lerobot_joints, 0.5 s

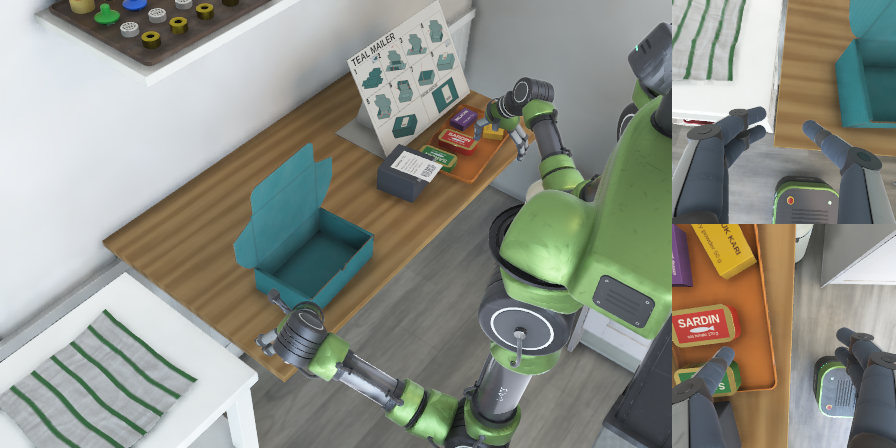R joints 42 20 87 23 -72 127, 529 -594 967, 3 -21 -98, -99 -11 -1, 112, tips 0 -65 145, 12 64 146, -12 65 146. L joints 17 -3 116 49 -90 69, 544 255 1002, 61 0 -79, 0 -100 1, 40, tips 0 29 146, 12 -28 147, -12 -27 147. Torso joints 716. Base. Camera -124 866 2221, 45 -54 -71, -77 -64 0
{"right_j1.pos": 41.9, "right_j2.pos": 20.2, "right_j3.pos": 86.7, "right_j4.pos": 23.2, "right_j5.pos": -72.0, "right_j6.pos": 127.0, "right_grip.pos": 89, "right_thumb_x.pos": 0.0, "right_thumb_y.pos": -65.0, "right_thumb_z.pos": 145.3, "right_index_x.pos": 11.5, "right_index_y.pos": 64.3, "right_index_z.pos": 146.3, "right_middle_x.pos": -11.5, "right_middle_y.pos": 64.6, "right_middle_z.pos": 146.3, "left_j1.pos": 17.4, "left_j2.pos": -3.4, "left_j3.pos": 115.9, "left_j4.pos": 48.9, "left_j5.pos": -89.7, "left_j6.pos": 69.0, "left_grip.pos": 32, "left_thumb_x.pos": 0.0, "left_thumb_y.pos": 29.4, "left_thumb_z.pos": 145.5, "left_index_x.pos": 11.5, "left_index_y.pos": -27.6, "left_index_z.pos": 146.7, "left_middle_x.pos": -11.5, "left_middle_y.pos": -27.4, "left_middle_z.pos": 147.0, "t1.pos": 715.8, "forward.pos": 0.0, "left.pos": 0.0, "turn_left.pos": 0.0}

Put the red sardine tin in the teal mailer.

{"right_j1.pos": 42.0, "right_j2.pos": 19.7, "right_j3.pos": 87.9, "right_j4.pos": 23.3, "right_j5.pos": -72.5, "right_j6.pos": 127.1, "right_grip.pos": 89, "right_thumb_x.pos": 0.0, "right_thumb_y.pos": -65.0, "right_thumb_z.pos": 145.0, "right_index_x.pos": 11.5, "right_index_y.pos": 64.3, "right_index_z.pos": 146.1, "right_middle_x.pos": -11.5, "right_middle_y.pos": 64.5, "right_middle_z.pos": 146.2, "left_j1.pos": 17.8, "left_j2.pos": -3.9, "left_j3.pos": 116.6, "left_j4.pos": 49.2, "left_j5.pos": -90.0, "left_j6.pos": 68.8, "left_grip.pos": 32, "left_thumb_x.pos": 0.0, "left_thumb_y.pos": 29.2, "left_thumb_z.pos": 145.5, "left_index_x.pos": 11.5, "left_index_y.pos": -27.8, "left_index_z.pos": 146.7, "left_middle_x.pos": -11.5, "left_middle_y.pos": -27.0, "left_middle_z.pos": 146.9, "t1.pos": 715.8, "forward.pos": 84.7, "left.pos": -42.7, "turn_left.pos": 3.5}
